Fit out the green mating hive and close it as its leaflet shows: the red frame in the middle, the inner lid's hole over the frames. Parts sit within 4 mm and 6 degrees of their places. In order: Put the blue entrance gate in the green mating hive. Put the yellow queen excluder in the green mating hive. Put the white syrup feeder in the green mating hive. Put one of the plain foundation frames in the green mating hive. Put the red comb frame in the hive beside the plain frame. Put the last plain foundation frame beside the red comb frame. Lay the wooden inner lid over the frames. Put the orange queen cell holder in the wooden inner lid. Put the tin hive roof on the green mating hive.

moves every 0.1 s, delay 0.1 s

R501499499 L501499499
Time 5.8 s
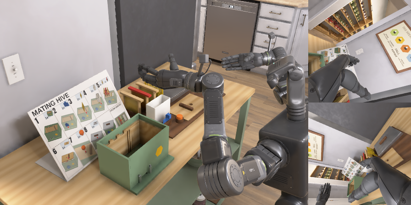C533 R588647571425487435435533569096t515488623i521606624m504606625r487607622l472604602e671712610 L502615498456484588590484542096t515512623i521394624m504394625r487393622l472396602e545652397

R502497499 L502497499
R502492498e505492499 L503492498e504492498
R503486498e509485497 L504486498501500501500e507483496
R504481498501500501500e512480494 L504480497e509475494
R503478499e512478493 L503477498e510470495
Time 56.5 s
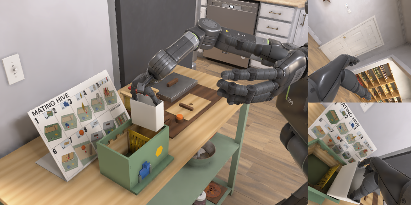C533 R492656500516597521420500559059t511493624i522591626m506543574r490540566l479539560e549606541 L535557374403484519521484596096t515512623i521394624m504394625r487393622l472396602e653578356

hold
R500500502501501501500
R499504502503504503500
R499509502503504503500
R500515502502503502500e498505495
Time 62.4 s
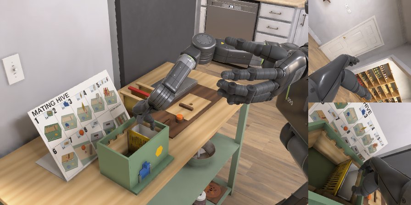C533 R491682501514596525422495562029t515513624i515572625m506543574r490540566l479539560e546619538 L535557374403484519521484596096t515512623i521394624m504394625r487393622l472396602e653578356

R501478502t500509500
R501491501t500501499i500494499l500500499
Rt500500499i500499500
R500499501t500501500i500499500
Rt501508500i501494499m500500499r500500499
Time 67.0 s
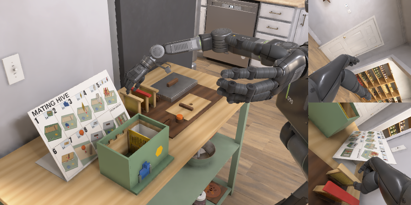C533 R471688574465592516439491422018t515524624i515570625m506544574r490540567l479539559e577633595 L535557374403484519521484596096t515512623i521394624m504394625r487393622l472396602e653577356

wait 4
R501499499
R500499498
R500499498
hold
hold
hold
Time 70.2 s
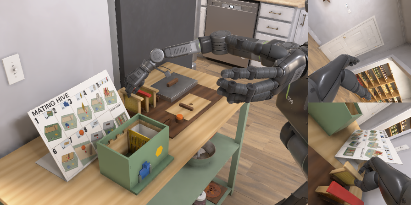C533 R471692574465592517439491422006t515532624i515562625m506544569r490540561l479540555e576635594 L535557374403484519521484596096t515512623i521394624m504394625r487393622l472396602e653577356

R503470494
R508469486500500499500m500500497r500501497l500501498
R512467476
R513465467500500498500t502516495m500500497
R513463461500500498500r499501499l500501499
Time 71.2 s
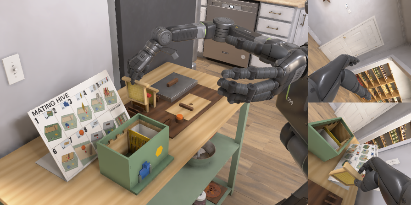C533 R479659545470594517439495421006t515532624i517562625m507545563r490543556l478541551e575620594 L535556374403484519521484596096t515512623i521394624m504394625r487393622l472396602e653578356

R496478447500499498500
R494482446
R492486446e476488469
R491491445e477487466
R490494444499500501500
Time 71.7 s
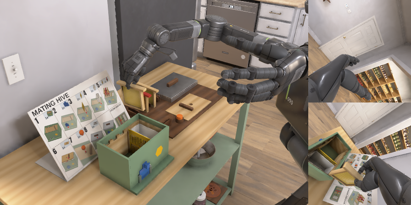C533 R476650518472594517439496421006t515532624i517562625m507545563r490543556l478541551e563613581 L535557374403484519521484596096t515512623i521394624m504394625r487393622l472396602e653578356

R490498444498499502500t503516495
R491501445
R491504445499499502500e482499460
R492506445499500503500e484499459
R493508446e486500457
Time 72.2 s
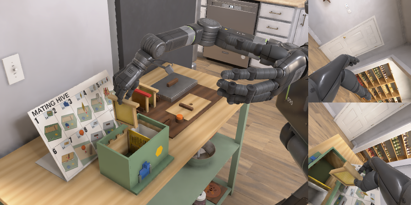C533 R471651489470594515440494420006t516532624i517562625m507545563r490543556l478541551e553611561 L535557374403484519521484596096t515512623i521394624m504394625r487393622l472396602e653578356

R495509451499500502500e488503459
R497509460e491504465
R499506474
R500502489
hold
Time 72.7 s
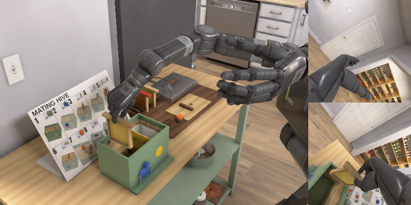C533 R469655468468594514440492420006t516532624i517562625m507545563r490543556l478541551e548612542 L535557374403484519521484596096t515512623i521394624m504394625r487393622l472396602e653577356

hold
hold
hold
hold
hold
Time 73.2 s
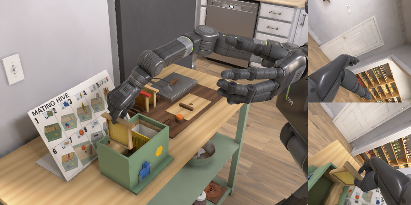C533 R469656468468594514440492420006t516532624i517562625m507545563r490543556l478541551e548612542 L535557374403484519521484596096t515512623i521394624m504394625r487393622l472396602e653577356

hold
hold
R501498502
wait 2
R501498502
R501498503
hold
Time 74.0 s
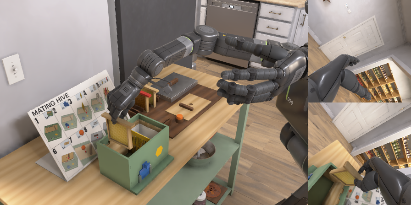C533 R469655468468594514440492420006t516532624i517562625m507545563r490543556l478541551e548612542 L535557374403484519521484596096t515512623i521394624m504394625r487393622l472396602e653578356

hold
hold
hold
R502511502
R502522502500499501500
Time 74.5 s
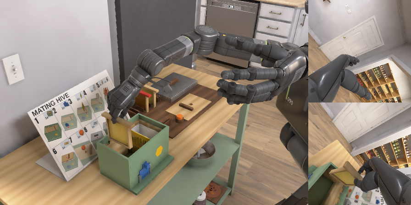C533 R469655469468594514440491420006t516532624i517562625m507545563r490543556l478541551e548612542 L535557374403484519521484596096t515512623i521394624m504394625r487393622l472396602e653578356

R501531503499500501500
R501533502497500502500
R502536502496500503500e499517507
R502535502496500503500
R502530502497500503500
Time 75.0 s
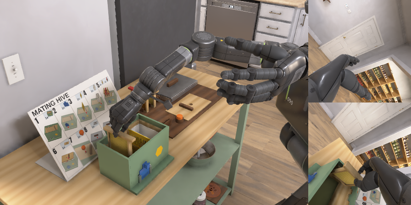C533 R469672469465593511441487420006t516532624i517562625m507545563r490543556l478541551e547620545 L535557374403484519521484596096t515512623i521394624m504394625r487393622l472396602e653577356

R502524501497500502500
R501513501
hold
hold
hold
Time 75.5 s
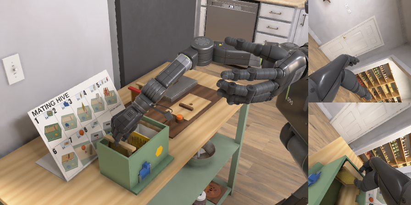C533 R469681469463593508441483421006t516532624i517562625m507545563r490543556l478541551e547626546 L535557374403484519521484596096t515512623i521394624m504394625r487393622l472396602e653578356

hold
hold
hold
R501500501500500501500
R501502501
R501504502500500501500
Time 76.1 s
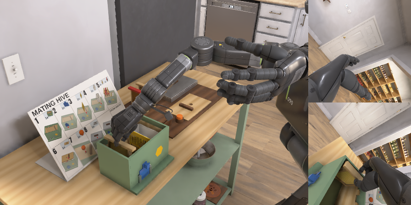C533 R469681469463592508441483421006t516532624i517562625m507545563r490543556l478541551e547626546 L535557374403484519521484596096t515512623i521394624m504394625r487393622l472396602e653578356

R500504502499500501500
R501504502499500501500
R501504502
R501504502500500501500
R501505501500500502500
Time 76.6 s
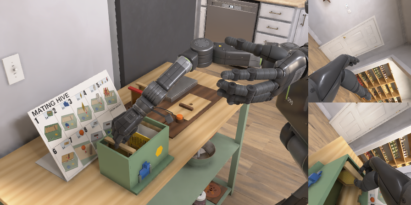C533 R469684469461592507442482421006t516532624i517562625m507545563r490543556l478541551e547628547 L535557374403484519521484596096t515512623i521394624m504394625r487393622l472396602e653578356

R502505501500500502500
R502504501500500502500
R501504501501500502500
R501505501
R501505501
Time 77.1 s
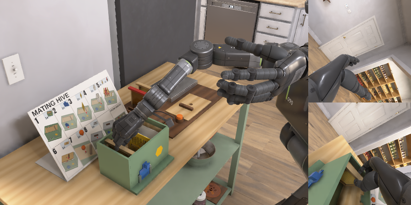C533 R469687469458591508442480421006t516532624i517562625m507545563r490543556l478541551e547630547 L535557374403484519521484596096t515512623i521394624m504394625r487393622l472396602e653578356

R501504501
R501504501t503516495
R501504501
R501504501
R501504501
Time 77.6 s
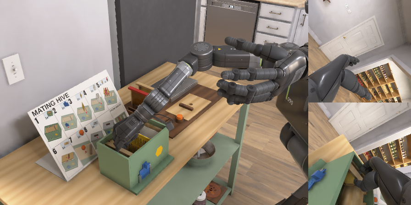C533 R469690469458591508442481421007t517532624i517561625m507545563r490543556l478541551e547632547 L535557374403484519521484596096t515512623i521394624m504394625r487393622l472396602e653578356

R501503501
R501501502
R501501502
hold
hold
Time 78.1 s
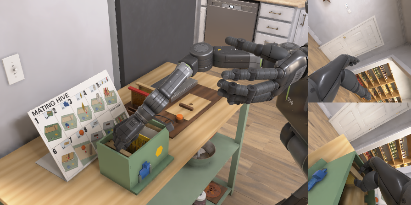C533 R469691469458590508442480421006t517532624i517562625m507545563r490543556l478541551e548632547 L535557374403484519521484596096t515512623i521394624m504394625r487393622l472396602e653578356

hold
Rt501508498i500492498
Rt500499500i500499500
Ri500501500
Rt500498500i500501500
Ri500502500
Rt500498500i500503500
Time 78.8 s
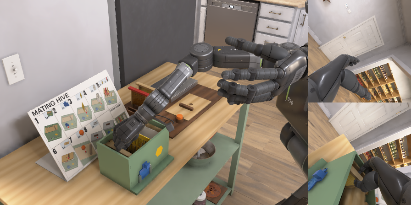C533 R469691469458591508442480421009t516530625i516563626m507545563r490543556l478541551e548633547 L535557374403484519521484596096t515512623i521394624m504394625r487393622l472396602e653578356

Rt501498500i501504500
hold
Ri500505500
hold
R501493500e499492499
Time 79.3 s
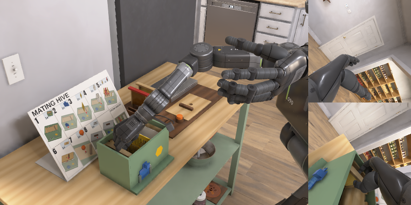C533 R469691470458590508442480421012t517527625i517564625m507545563r490543556l478541551e548633547 L535557374403484519521484596096t515512623i521394624m504394625r487393622l472396602e653578356

R502482501i500505501
R502473503
R503473507t499500500i499501501m500499502r500499501l500499501
R503476517i499498500m500499505r500500503l501498503
R504481531m500500506r500499504l501498505
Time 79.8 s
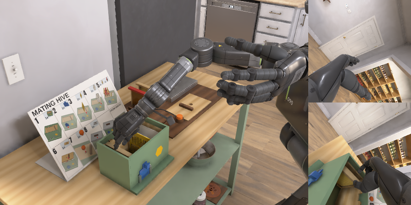C533 R470683470458590508442480421014t517527624i517569626m507545563r490543556l478541551e548627549 L535557374403484519521484596096t515512623i521394624m504394625r487393622l472396602e653578356

R504484544501501499500t499500500m500500506r500499503
R505487551i499499500m500501504r500497504e513488537
R505488554502500498500t499500500m500500502r500498504l500500502e517488537
R504491555502500498500m500500502r500498503e518491535
R503493555502501498500r500500502l500500502e518493532
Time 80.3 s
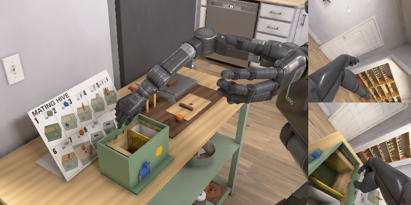C533 R471675491459591510442482421013t516527624i515567626m507545571r490540563l479539556e553621566 L535557374403484519521484596096t515512623i521394624m504394625r487393622l472396602e653577356

R503496555503501497500m499500502r500500502
R503497556l500500502
R504501555502500498500
R504503555502501498500m500499501
R504505554503501497500
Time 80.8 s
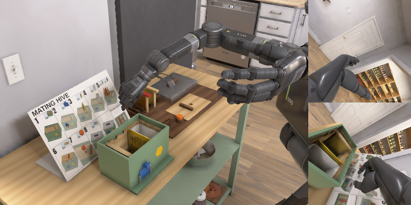C533 R472674519462592514440487421013t515527624i515566626m506544573r490540566l478539559e563620582 L535557374403484519521484596096t515512623i521394624m504394625r487393622l472396602e653578356

R505507554503501497500m500499501e518502519
R505508554503500498500m500500501
R505509554502500498500
R507512553502501497500
R507512553503501498500
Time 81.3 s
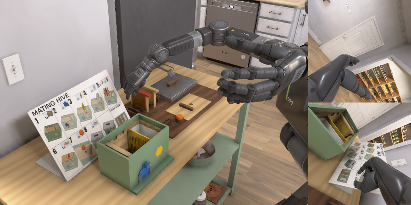C533 R474678547466592518439493421013t515527624i515566626m506543574r490540566l478539559e572623592 L535557374403484519521484596096t515512623i521394624m504394625r487393622l472396602e653578356

R508512552503501498500
R509513552502501498500e514505511
R510514552502500498500e512505509
R509513546
R508511538501500499500
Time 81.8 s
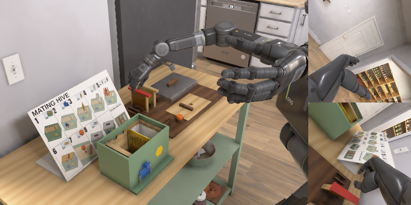C533 R478685574470593522438499421013t515527624i515566626m506543574r490540566l478539559e580627598 L535556374403484519521484596096t515512623i521394624m504394625r487393622l472396602e653578356

R506508525
hold
R501500502
hold
hold
hold
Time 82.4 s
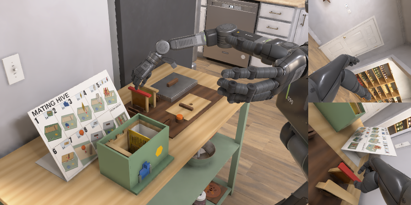C533 R480689586471593523438500421013t515527624i515566626m506543574r490540566l478539559e583629600 L535557374403484519521484596096t515512623i521394624m504394625r487393622l472396602e653577356

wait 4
R500499497
hold
hold
hold
R500506499t500497500i500503500
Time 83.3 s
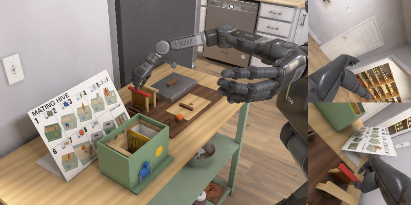C533 R480689585471593523438500421013t515527624i515566626m506543574r490540566l478539559e582629600 L535556374403484519521484596096t515512623i521394624m504394625r487393622l472396602e653577356

R500512499
R500516499
R499515499
R500509499
hold
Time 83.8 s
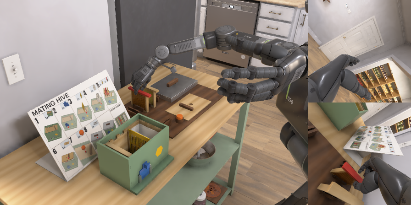C533 R480695585471593523438500421017t515524624i515569626m506544575r490540566l478539559e581631599 L535557375403484519521484596096t515512623i521394624m504394625r487393622l472396602e653577356

R501499499
hold
hold
Rt500506500i500494500
hold
Rt500506500i500493500
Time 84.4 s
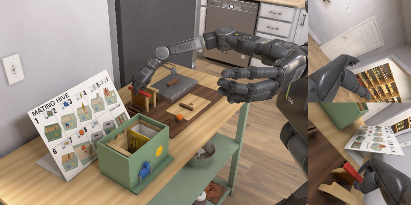C533 R480695585471593523438500421015t515526625i515568626m506544575r490540566l478539559e581632599 L535556374403484519521484596096t515512623i521394624m504394625r487393622l472396602e653577356

Rt500505500i501493500
Rt500500499
Rt500506498i501493497m500500499r500501500
Rt501513496i502488495m500500497r500501498l501501498
Rt502519494i502485494r500500497
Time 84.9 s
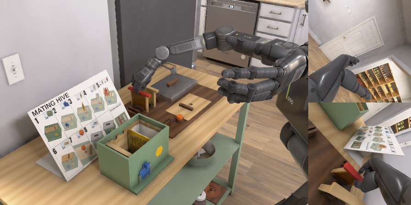C533 R480695585471593523438500421008t515529624i516560626m506544574r490540566l478539559e581632599 L535556374403484519521484596096t515512623i521394624m504394625r487393622l472396602e653577356

R500494499m500500497r500500497l501501497
R500486499m500500497r500500497
R500477500m500500497r500500497l500500498
R501471500t501516495m500500497r500500497l500500498
R501469493e503487503
